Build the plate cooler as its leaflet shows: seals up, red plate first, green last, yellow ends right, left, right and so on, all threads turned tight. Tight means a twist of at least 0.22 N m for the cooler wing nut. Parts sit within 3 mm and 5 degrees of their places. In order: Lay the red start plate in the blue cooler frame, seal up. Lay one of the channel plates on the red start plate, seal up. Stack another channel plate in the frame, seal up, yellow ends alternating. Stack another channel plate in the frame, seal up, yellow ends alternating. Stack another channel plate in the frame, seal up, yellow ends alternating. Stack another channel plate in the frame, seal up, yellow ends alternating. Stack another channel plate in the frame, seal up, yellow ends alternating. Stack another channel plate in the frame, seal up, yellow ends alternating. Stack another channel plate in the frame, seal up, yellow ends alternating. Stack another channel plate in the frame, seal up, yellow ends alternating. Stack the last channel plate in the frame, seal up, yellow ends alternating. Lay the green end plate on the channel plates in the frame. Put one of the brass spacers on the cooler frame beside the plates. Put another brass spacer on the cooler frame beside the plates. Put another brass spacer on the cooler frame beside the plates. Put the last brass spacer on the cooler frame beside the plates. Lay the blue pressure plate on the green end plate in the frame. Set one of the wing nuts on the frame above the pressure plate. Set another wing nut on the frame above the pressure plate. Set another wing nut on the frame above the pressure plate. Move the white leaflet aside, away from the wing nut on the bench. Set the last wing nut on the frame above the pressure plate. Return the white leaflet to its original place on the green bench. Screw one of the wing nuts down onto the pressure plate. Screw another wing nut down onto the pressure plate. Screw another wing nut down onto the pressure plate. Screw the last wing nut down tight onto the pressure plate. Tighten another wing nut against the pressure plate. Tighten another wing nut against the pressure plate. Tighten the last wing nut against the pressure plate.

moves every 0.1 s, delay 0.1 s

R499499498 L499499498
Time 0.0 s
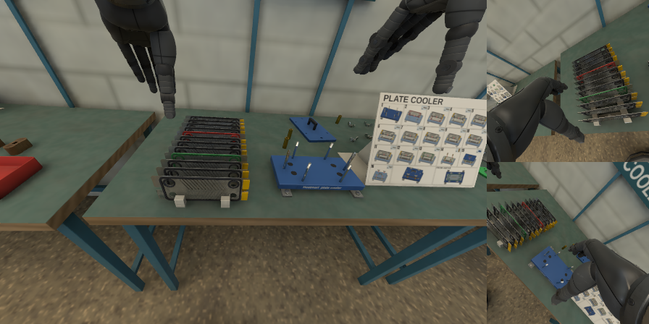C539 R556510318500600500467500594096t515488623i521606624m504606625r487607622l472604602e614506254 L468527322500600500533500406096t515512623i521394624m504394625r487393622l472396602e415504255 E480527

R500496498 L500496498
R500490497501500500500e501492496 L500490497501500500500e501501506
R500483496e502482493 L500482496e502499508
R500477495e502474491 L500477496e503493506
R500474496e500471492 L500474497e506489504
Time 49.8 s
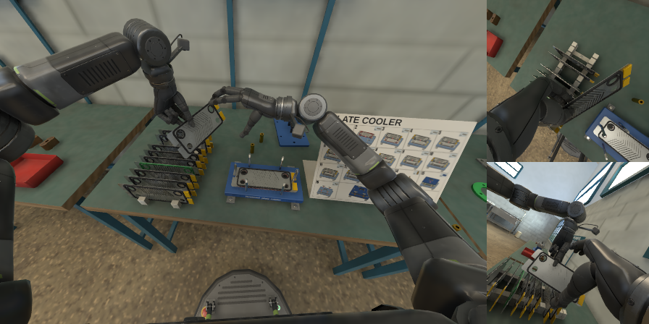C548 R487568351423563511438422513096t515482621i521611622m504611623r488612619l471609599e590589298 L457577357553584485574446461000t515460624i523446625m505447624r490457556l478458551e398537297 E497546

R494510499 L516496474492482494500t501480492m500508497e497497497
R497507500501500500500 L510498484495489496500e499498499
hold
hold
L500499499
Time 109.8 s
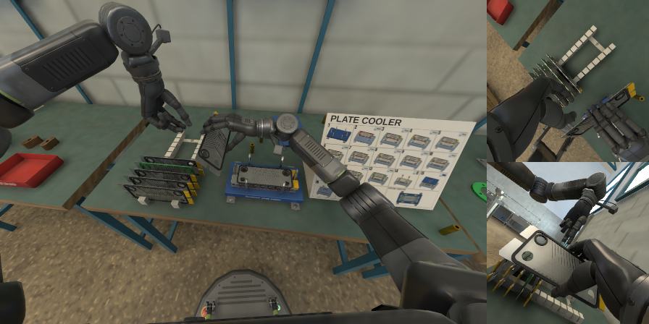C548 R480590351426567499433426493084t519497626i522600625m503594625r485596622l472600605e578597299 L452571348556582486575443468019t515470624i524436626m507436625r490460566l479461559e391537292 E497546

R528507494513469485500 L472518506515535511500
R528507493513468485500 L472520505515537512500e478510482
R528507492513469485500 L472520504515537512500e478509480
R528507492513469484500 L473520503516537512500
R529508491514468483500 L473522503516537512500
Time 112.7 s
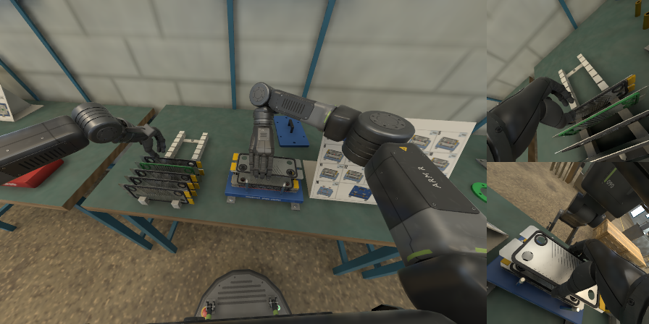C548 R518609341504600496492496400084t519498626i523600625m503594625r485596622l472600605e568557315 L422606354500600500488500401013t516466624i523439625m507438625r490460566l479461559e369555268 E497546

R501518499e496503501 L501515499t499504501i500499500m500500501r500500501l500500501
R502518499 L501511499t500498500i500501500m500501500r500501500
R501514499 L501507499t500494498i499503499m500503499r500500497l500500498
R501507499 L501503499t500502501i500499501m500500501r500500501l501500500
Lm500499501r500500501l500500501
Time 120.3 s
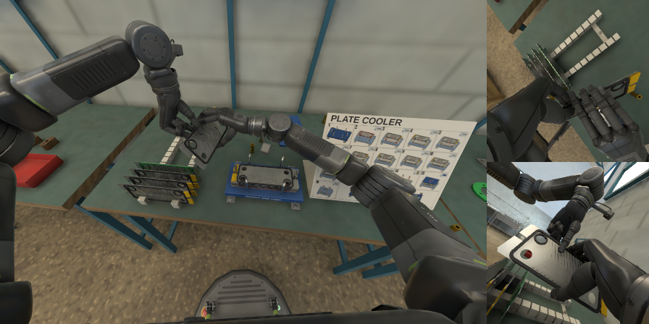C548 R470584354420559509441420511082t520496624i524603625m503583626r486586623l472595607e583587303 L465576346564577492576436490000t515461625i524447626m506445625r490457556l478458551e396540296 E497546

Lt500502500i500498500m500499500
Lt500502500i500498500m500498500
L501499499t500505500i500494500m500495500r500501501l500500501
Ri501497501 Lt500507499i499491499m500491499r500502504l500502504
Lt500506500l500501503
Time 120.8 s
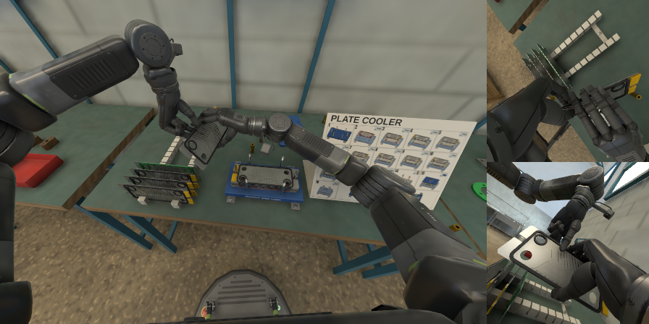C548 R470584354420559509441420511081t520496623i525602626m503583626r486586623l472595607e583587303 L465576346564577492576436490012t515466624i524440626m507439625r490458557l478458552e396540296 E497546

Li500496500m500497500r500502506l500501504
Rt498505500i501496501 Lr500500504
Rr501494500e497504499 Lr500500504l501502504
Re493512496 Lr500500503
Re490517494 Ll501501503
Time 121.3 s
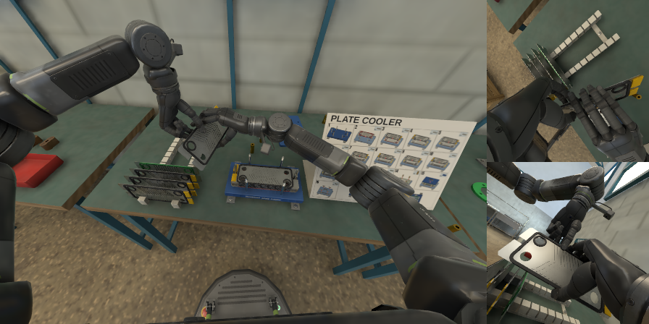C548 R470584354420559509441420510080t520497623i526600626m503583626r486585623l472595607e582590302 L465576346564577492576436490019t515470625i524436626m507436625r490459564l479461558e396540296 E497546

Re488519494 Lr500500502
Re486520494
R501499499e490515495 L498496499r500500501
R503500499e496507496 L495492500
R508503497499502499500e508502495 L488487500501501501500
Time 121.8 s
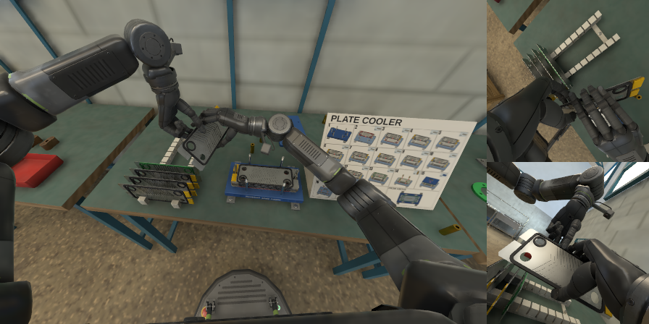C548 R470584354420560509441420511080t520497623i526600626m503583626r486585623l472596607e577597299 L464575346564577492576436490019t515470625i524436626m507436625r490459566l479461559e396539296 E497546

R516507495497506497500e521498493 L481482500502504502500
R520509494495510495500 L480485499504508503500
R519507493493512494500 L484494497506511504500
R517505493493512494500 L486502496506513505500
R517504494493513494500 L486504497507514505500
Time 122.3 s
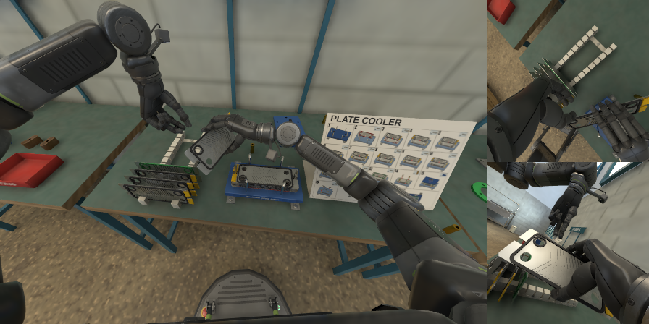C548 R479589352428567516438427529080t520497623i526600626m503583626r486585623l472596607e592591296 L454571346558581488577442474019t515470625i524436626m507436625r490459566l479461559e391538292 E497546

R516504494493512495500e529461501 L487504497507514505500
R515503493493511495500e520475498 L489505497506513505500e490499491
R513503494493511495500e510499493 L490506496506513505500
R513502495493512495500 L489505496507513505500
R513503496494512495500 L489506496507513505500
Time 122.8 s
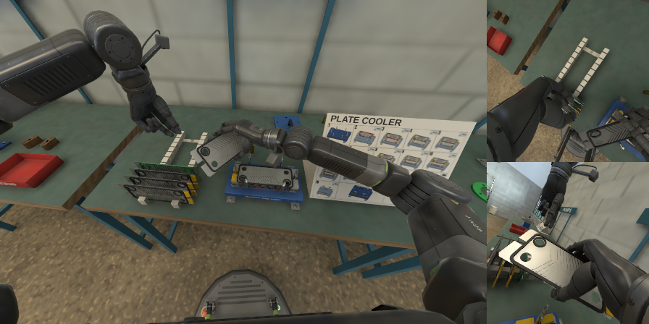C548 R486592349438575521440436548080t520497623i526600626m503583626r486585623l472596607e601582295 L448574345548587485572452451019t515470625i524436626m507436625r490459566l479461559e386538288 E497546

R514503496493512494500 L488507496507514506500
R521506493489518491500i500497501 L482511494510522509500
R530508491486526488500i501497501 L476516492514530511500
R535510490484531486500i501496501 L471519490517534513500
R535510490483531486500i501495501l500502499 L470519489518536513500
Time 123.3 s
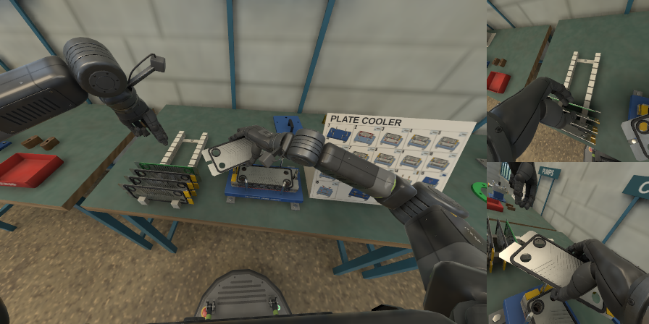C548 R499596346459588524454458578080t520497623i527600626m503584626r487585623l472596607e601588290 L437581342528595488550475417019t515470625i524436626m507436625r490459566l479461559e377542279 E497546

R534510490483530486500l500503499 L471520489517536513500
R533511491484529485500l501503499e487489516 L472521490516535513500
R529512493486525487500 L476524492514529511500
R523512494488519490500 L482525493511521508500
R515511496492512493500 L491523495506512505500
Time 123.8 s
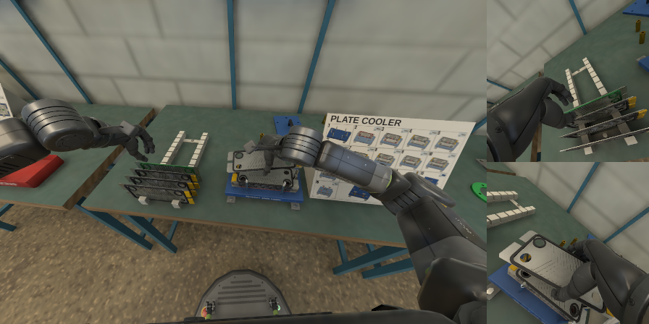C548 R517603342489599510496489599079t520497623i527598626m503584626r487585623l473598606e597586296 L422593339504600507495508400019t515470625i524436626m507436625r490459566l479461559e364552256 E497546

R507507498496505496500 L498516498
R503504499 L501509500501501500500
hold
R500499499500500500500
hold
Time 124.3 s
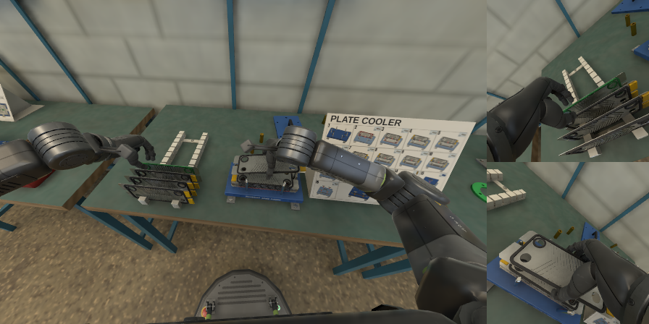C548 R520606341495600505503495600079t520497623i527598626m503584626r487585623l473597606e595586297 L420600339502599511487511401019t515470625i524436626m507436625r490459566l479461559e362554250 E497546

R501499499500500501500 Lt500497500i500504500m500503500
R502501499501500505500 Lt500497499i500502499m500501499
R502505499503500510500 L501499499t501490497i499505498m499504498r500500499l500500499
R502509499503501512500 L501503499t500499500i500501500m500501500r500501500l500500501
R502512499502501511500 L501508499t501493498i499504499m500504499r500500499l500500499
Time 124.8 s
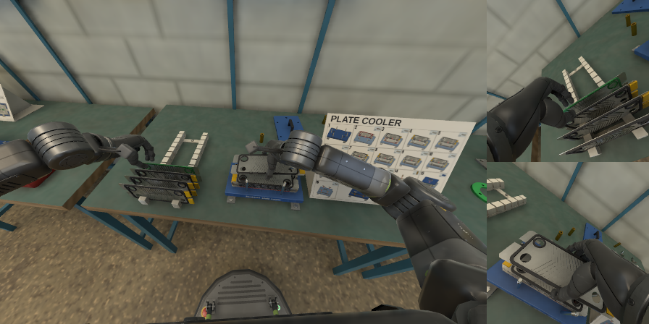C548 R520608341485599508504493600079t520497623i527598626m503584626r487585623l473597606e598588294 L420600339502599511488511401010t515464623i523440624m506439624r490459566l479461559e362554250 E497546

R501514499502500507500 L501516499t501489496i499507498m500506498r500500497l500500498
R501516499 L501522499t502482494i499509497m499508497l501500497
R501515500 L500522499t499506502i501496501m500497501r500500501l500500501
R500513499 L500518500t499508503i501496502m500497502r500500501l500500501
R500507499 L501513500t499511504m501496503r500500502l500500502e501500503
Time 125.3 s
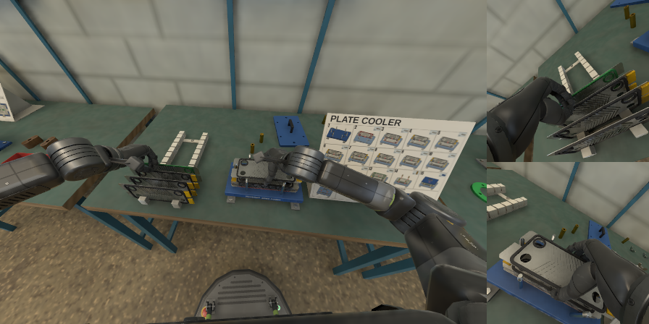C548 R520616341477597510505491599079t520497623i527598626m503584626r487585623l473597606e602593287 L420610338502599511488511401000t516457622i523443624m506443623r490460564l479461558e362556251 E497546

L501510499i500498501m500498501r500500502
L501504499i500500501m500499501l500500501
L501501500499500500500t500501500
Li500501500
Lm500497501
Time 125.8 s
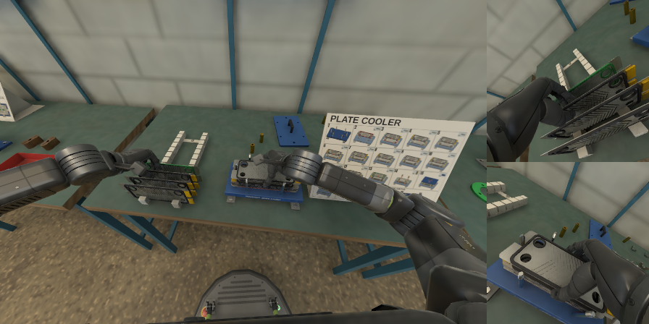C548 R520618341477597510505491599079t520497623i527598626m503584626r487585623l473597606e602594287 L420613338502599511488511401009t515466624i524441626m506443624r490460566l478461559e363557252 E497546

Rt498504500m500497500r500496500l499500500 Lt500497500i500504499m500500501
Rt499501500i500499500m500499500r500498500l499500500 Lt500495500i500506500m500503501
Rt500499500i500501500m500501500r500501500l500501500 Lt500495500
Rt500499500m500501500r500501500l501502499 Lt500495500i500506500m500505500
Rt500498500i500502500m500502500r500502500l501503498 Lt500497499i499503499m500501499
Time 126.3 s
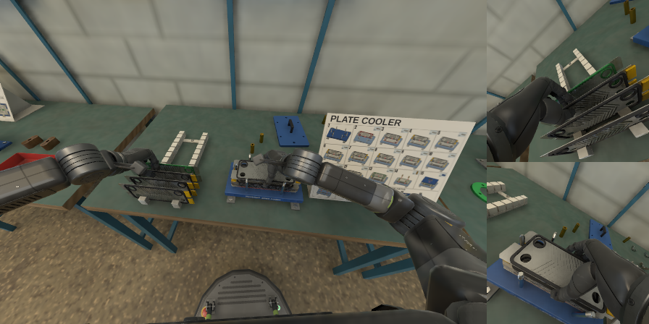C548 R520618341477597510505491599083t520495623i527600626m503585626r487586623l473597606e602594286 L420613339502599511488511401002t515462625i524446626m506445626r490460566l478461559e363556252 E497546

Rt500498500i500502500m500502500r500502500l500503499 Lt501489496i498506497m500504497r500500498l500500499
Rt499496500i500505498m500506499r500506500l500503498 Lt502481492i497509496m500507496r500500497l501500497
Rt497493500i497511495m501517499r501512500l500505497 L501499499t503478490i498510495m499509495
Rt496489497i496515492m501523497r501522497l500509495 Lt503479491i498511495r500500497l501499497
R501498499i495513492m502527493l500510494 L501498499t503480492m499510495r500500497l501499497
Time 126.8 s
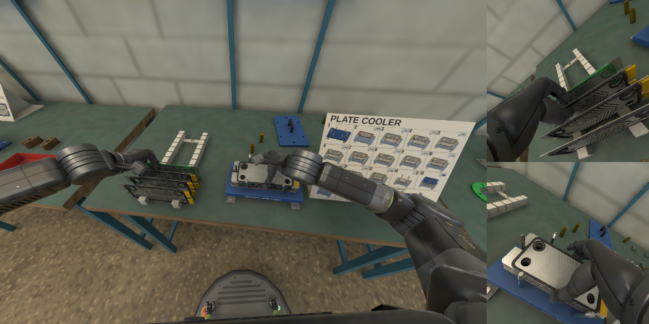C548 R520617341477597510505491599096t518488623i526607623m503597626r487596623l473602603e602594286 L420614338502599510488511401000t515460624i524446625m506446625r491460564l479461557e363557252 E497546

R501495499i497508495m501513496r500512496l499506496 L501496499
R501485500t499500499i498502499m500502499l500501499 L501491500m500509496r500500497l500500498
R501474500i499498502e499487510 L501485500
R499463500501498501500i499496503m500496501e499482513 L500477499r499500497l500500498
R496456500503495502500i500495503 L500468499
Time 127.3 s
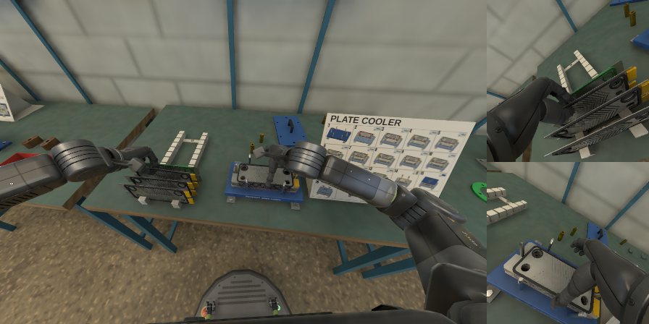C548 R520610341477597510505491599096t516483621i521616618m504613622r487612619l472609599e602591289 L420610338502599510488511401000t515460624i524447625m507446625r491460559l479460554e363556251 E497546

R490458502508487504500i500495503 L501458499
R484465504513479506500 L502452500r500499498l500499499
R481471505516475508500 L505453500499496499500
R479474506517473509500 L509458502497492497500
R477475507518471509500 L517469504493484495500e509486529
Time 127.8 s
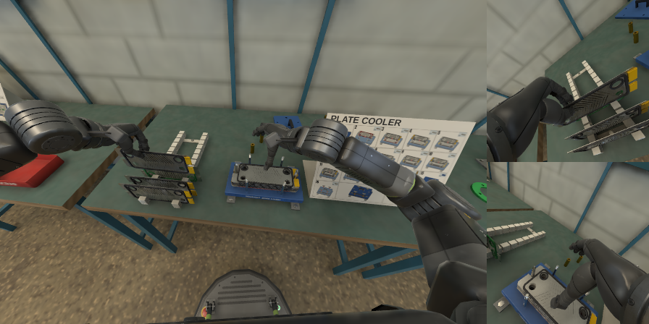C548 R511590344463591519475470592096t515483620i521611622m504611622r487612619l472609599e604585290 L421588339503599510492510401000t515460624i524447625m507446625r490459557l478459552e363552252 E497546

R477475508519470510500 L524481506490477493500r500498499l500499499e516484541
R478475508519470510500 L529489507488472491500e521485545
R478475508518471510500 L531492508488470491500e525486546
R481477508516475509500 L528494506489472492500e524488539
R483479508514478508500 L524495504490475492500e522489531
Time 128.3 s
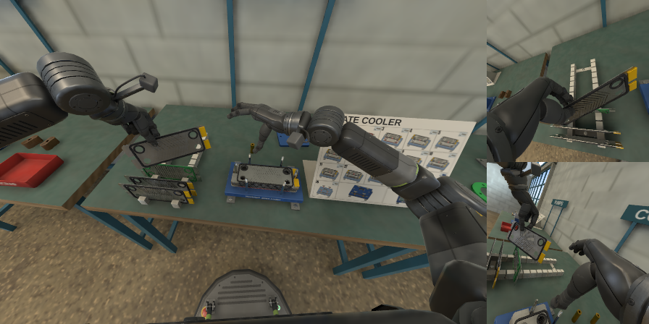C548 R497576348439576520441439553096t515483620i521611622m504611622r487612619l472609599e606582290 L435580341516599495536489408000t515460624i524447625m507446625r490457556l478458551e372544271 E497546

R483481507514480508500e475515513 L523495504491476492500
R481483506514479508500e461530515 L525495504489474492500
R480488506513479507500e455530515 L529494505488471491500
R484498504510485505500e465520510 L531494506488469490500
R488509502505493503500e480513503 L530494505488469490500
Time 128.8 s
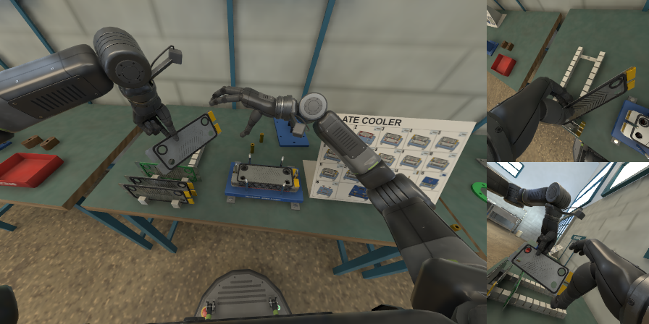C548 R486569352423563510438422510096t515483620i521611622m504611622r487612619l472609599e589591298 L451577344538592488574462445000t515460624i524447625m507446625r490457556l478458551e389539290 E497546

R492512499 L530495503488470490500e526489518
R496508498 L527494503489473491500e524486514
R499504498 L520494502492479493500
L512496501495487496500
L505498500498494498500
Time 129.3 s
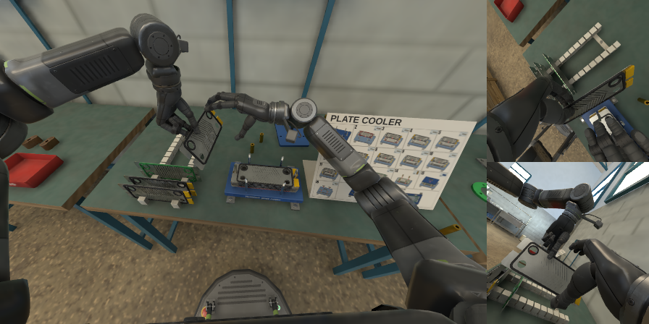C548 R484573352422562510439421508096t515483620i521611622m504611622r487612619l472609599e586593298 L463575346554584492583446487000t515460624i524447625m507447625r490457556l478458551e398534296 E497546

hold
L500499499
hold
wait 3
L499499499
hold
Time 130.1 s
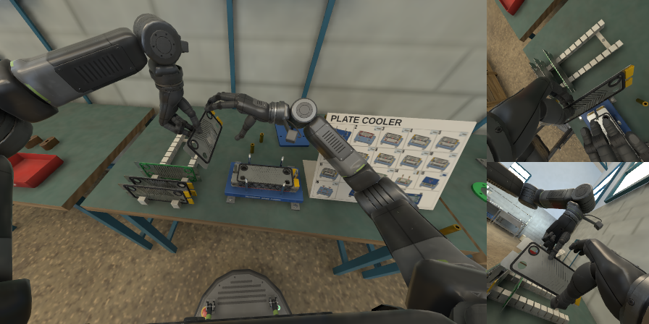C548 R484573352422562510439421508096t515483620i521611622m504611622r487612619l472609599e586593298 L464575346555583493583445490000t515460624i524447625m507447625r490457556l478458551e399535297 E497546

hold
R499500499
R495504500500500502500
R490509501499500505500
R483516501499500507500 L500498499
R479519502498500508500
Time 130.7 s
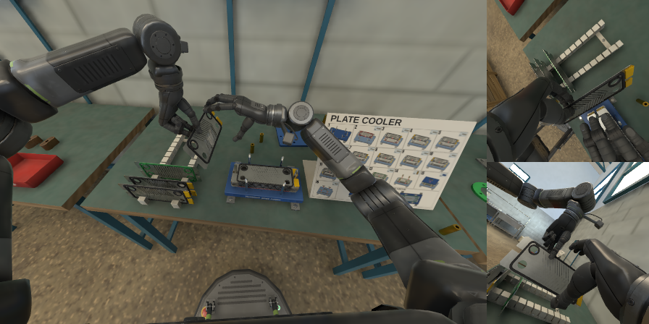C548 R481575352420559509441420509096t515483620i521611622m504611622r487612619l472609599e583596297 L464575346555583493583445490000t515460624i524447625m507447625r490457556l478458551e399535297 E497546

R477519502498500507500
R479515501499500504500
R484510500
R489506500
R495503499
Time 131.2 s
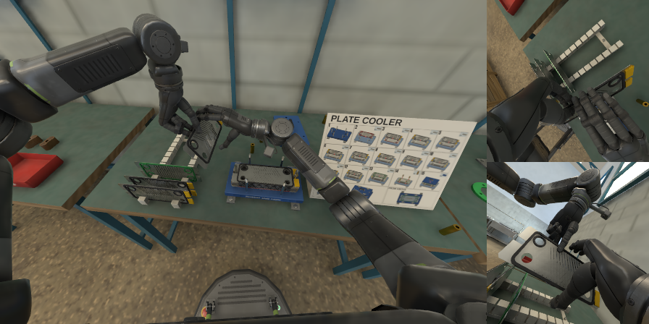C548 R471583354415552508449415511096t515483620i521611622m504611622r487612619l472609599e572605295 L464575346555583493583445490000t515460624i524447625m507447625r490457556l478458551e399535297 E497546

R499500499
hold
hold
Rt500510504i500492503m500492502r500492502l498497502
Rt501506503i501492503m499492502r499492502
Rt501511503i502492502m499492501r497492502
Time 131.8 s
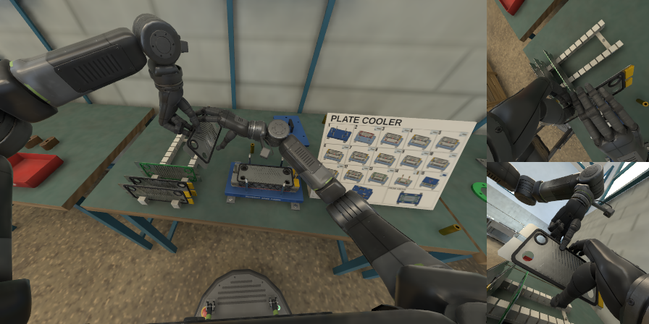C548 R469584354415552508449415511096t516487622i521607623m504607623r487608620l471607600e571605295 L464575346555583493583445490000t515460624i524447625m507447625r490457556l478458551e399535297 E497546

Rt502515504i501492502m499492501r498492502l500498502
Rt502515504i501492502m500492501r499492501l500498502
Rt502515503i500492502m500493501r500492501
Rt502515502m500493501r500492501l500497502
Rt502519501m500493500r500492501l501496502
